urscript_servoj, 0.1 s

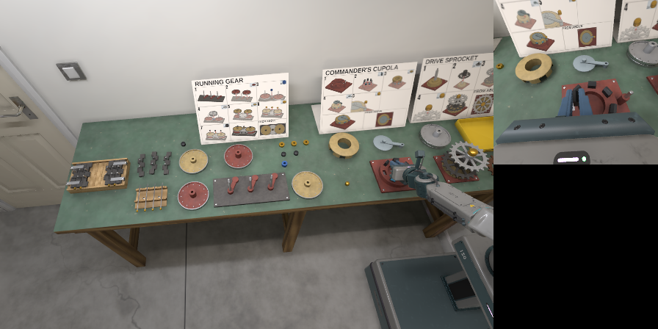R joints -16 45 -69 127 -47 2 -73, 356 -418 107, -5 -78 -62, -100 5 1, 11. Torso joints 521. Base. Camera 988 168 1127, -2 -53 -84, -100 9 -3
servoj([-0.2757, 0.7877, -1.2030, 2.2150, -0.8290, 0.0355, -1.2827])
rq_move(230)
set_torso([0.521])
set_base([0.000, 0.000, 0.0000])

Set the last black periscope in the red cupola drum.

servoj([-0.2639, 0.8907, -1.1963, 2.2068, -0.8083, -0.0636, -1.2567])
rq_move(255)
set_base([0.000, 0.000, -0.0001])
